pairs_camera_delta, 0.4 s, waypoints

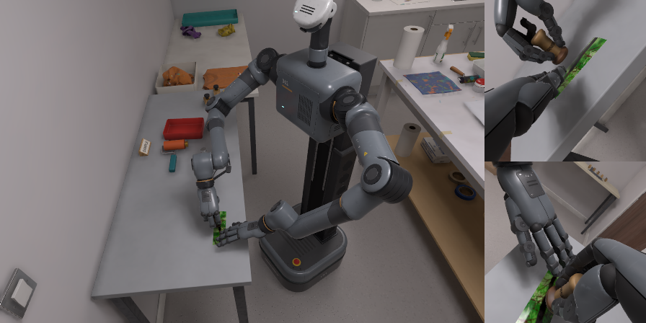R -95 215 1126, 12 73 68, 7 67 -74, 15, tips 17 28 123, 25 58 124, 6 62 125, -14 43 56. L 18 300 1110, -5 79 61, 99 12 -7, 28, tips 59 -103 74, 33 -143 97, 6 -153 101, -22 -144 97. Base. Camera 1873, -6 -72 -69

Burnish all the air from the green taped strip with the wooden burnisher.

R: position x=+1 y=+0 z=+1 rotation rx=+0.0 ry=-0.1 rz=-0.1 grip=-15 thumb thumb_x=+1 thumb_y=+16 thumb_z=-4 index index_x=+0 index_y=-4 index_z=-1 middle middle_x=+0 middle_y=-12 middle_z=-5 ring ring_x=+0 ring_y=+0 ring_z=+0 | L: position x=-1 y=+1 z=+1 rotation rx=+0.1 ry=+0.3 rz=+1.0 grip=-1 thumb thumb_x=+0 thumb_y=+0 thumb_z=+0 index index_x=+0 index_y=+0 index_z=+0 middle middle_x=+0 middle_y=+0 middle_z=+0 ring ring_x=+0 ring_y=+0 ring_z=+0 | base forward=+0 left=+0 turn_left=+0.0
